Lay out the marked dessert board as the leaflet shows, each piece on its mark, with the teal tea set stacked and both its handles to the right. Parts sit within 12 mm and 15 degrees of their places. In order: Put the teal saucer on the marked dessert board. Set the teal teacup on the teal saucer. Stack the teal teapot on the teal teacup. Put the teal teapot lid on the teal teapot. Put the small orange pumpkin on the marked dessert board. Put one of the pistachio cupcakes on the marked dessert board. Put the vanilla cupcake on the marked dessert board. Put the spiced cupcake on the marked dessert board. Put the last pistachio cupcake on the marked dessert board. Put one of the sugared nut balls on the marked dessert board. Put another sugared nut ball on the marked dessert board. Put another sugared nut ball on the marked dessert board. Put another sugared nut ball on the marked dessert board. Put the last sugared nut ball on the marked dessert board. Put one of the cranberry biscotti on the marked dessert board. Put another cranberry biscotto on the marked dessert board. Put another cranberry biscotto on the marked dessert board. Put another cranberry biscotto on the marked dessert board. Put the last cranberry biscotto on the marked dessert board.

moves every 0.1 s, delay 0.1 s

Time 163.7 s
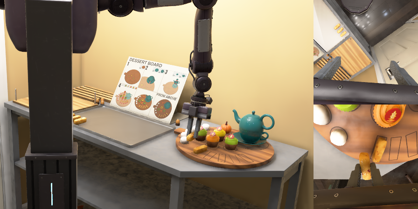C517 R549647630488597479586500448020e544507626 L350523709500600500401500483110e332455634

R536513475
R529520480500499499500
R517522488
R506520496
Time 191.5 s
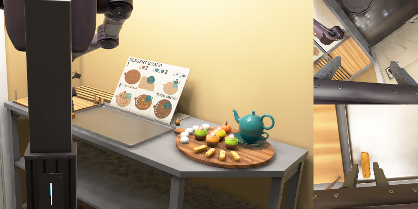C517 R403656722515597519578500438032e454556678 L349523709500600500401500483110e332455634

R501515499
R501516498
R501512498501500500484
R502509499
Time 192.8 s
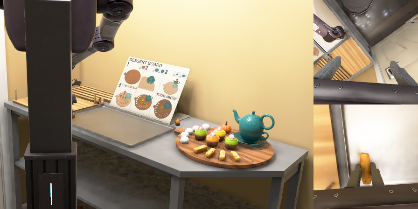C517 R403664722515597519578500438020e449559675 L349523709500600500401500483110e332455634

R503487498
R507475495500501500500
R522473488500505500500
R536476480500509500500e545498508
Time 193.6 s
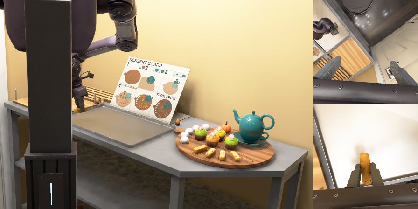C517 R422652712517597517566501425020e476558679 L349522709500600500401500483110e332455634

R547496474500515499500e539491495
R547496474499514500500e538480500
R548495474499514500500e537477499
R547496473499515500500e537482492
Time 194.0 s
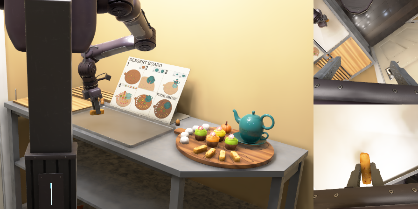C517 R443650701521597512548501412020e495555676 L349523709500600500401500483110e332455634

R547496473499514500500
R546495473500514500500
R546495474500514499500
R546496474500514499500
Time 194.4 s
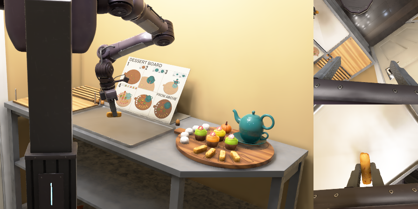C517 R464648690522597507527501404020e513548669 L349523709500600500401500483110e332455634

R546496474500515500500
R546496473500514500500
R545495473499514500500
R545495474499514500500
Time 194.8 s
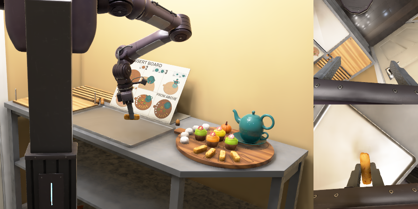C517 R485646679524597502505501400020e529540657 L350523709500600500401500483110e332455634

R545495474500514500500
R545495473500514500500
R545495473500514500500
R544495474500514500500
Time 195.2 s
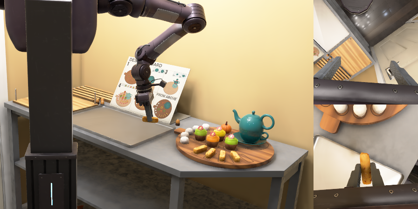C517 R506644668524597496483500401020e540529642 L350523709500600500401500483110e332455634

R544495474500514500500
R545495474500514500500
R545495474500514500500
R545495473500514500500
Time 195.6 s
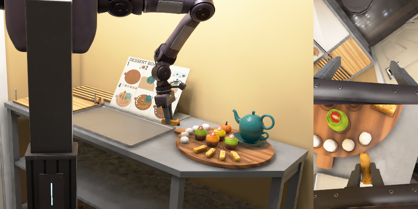C517 R527643657522597491462500408020e544516630 L350523709500600500401500483110e332455634

R544495473501514500500
R544495474501514500500
R544495474500514500500
R544495474500514500500
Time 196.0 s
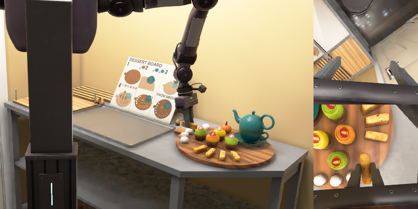C517 R547641646519597487443500418020e544506622 L350523709500600500401500483110e332455634

R545495474500515499500
R544495474500515500500e500498494
R544495474500514500500e500500495
R544495474500514500500
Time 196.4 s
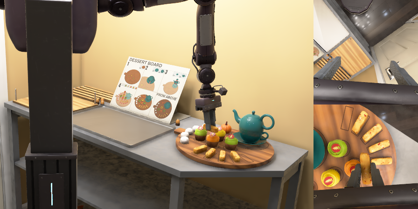C517 R565639637516597483427500431020e544503619 L350523709500600500401500483110e332455635

R544497473500514500500
R544500474500514499500
R540511476500512499500
R535524479500510500500
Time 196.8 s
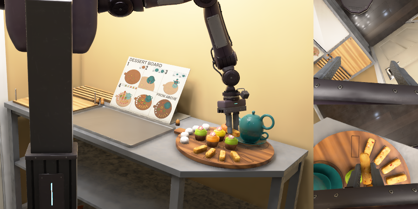C517 R586638626512597480414499449020e545506621 L350523709500600500401500483110e332455634

R525533487500506499500
R514536494
R504532497
R499524497
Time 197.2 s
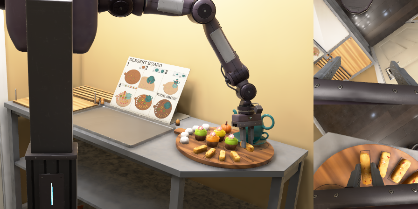C517 R601652619509597478408499460020e543524632 L350523709500600500401500483110e332455635

R498515497
R498510498501500500512
R499505499
hold
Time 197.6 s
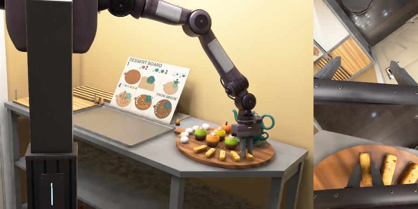C517 R601660619509597478408500460020e541534633 L349523709500600500401500483110e332455634

hold
hold
hold
hold
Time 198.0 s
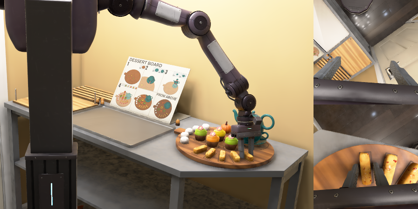C517 R601661619509597478408500460032e541535633 L350523709500600500401500483110e332455635

hold
hold
hold
R498499499
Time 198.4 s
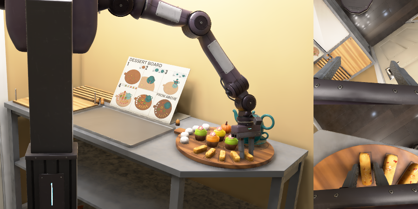C517 R601661619509597478408500460032e541535633 L350523709500600500401500483110e332455634

R497499499
hold
hold
R499486500
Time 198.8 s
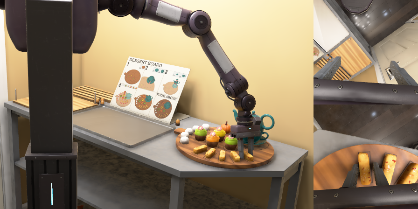C517 R600661619509597478408500460032e541535633 L350523709500600500401500483110e332455634

R499473500
R496463499
R489458498500500500540
R480458498500500500540e503452476
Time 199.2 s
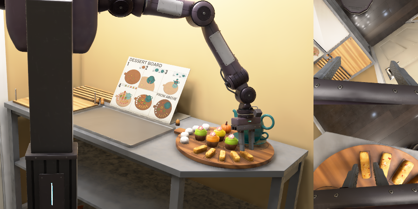C517 R600651619510597478408500460032e544522631 L350523709500600500401500483110e332455634

R472463499499500501540
R464470499499500501540
R459479500500500500540
R462487499500500500532
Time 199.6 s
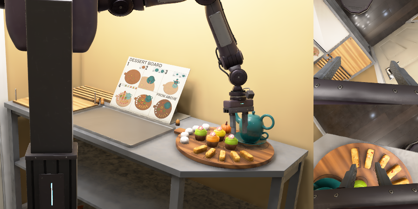C517 R588635618510597478408500460047e544501620 L350523709500600500401500483110e332455635

R469492499
R483496499
hold
R499500499
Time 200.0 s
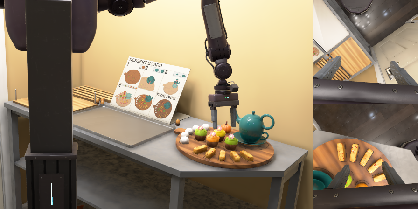C517 R575630618510597478409500460077e542494615 L349523709500600500401500483110e332455635

hold
hold
hold
hold
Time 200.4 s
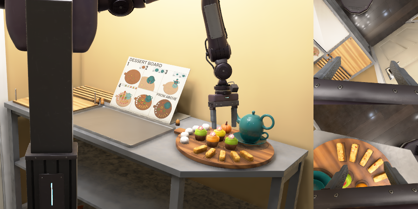C517 R575631618509597478408500460079e542494615 L350523709500600500401500483110e332455635

hold
hold
hold
hold
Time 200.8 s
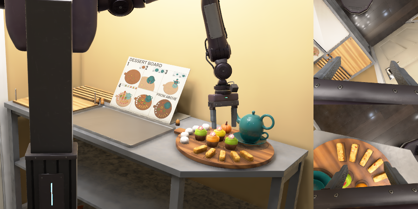C517 R575631618509597478408500460079e542494615 L350523709500600500401500483110e332455635

hold
hold
hold
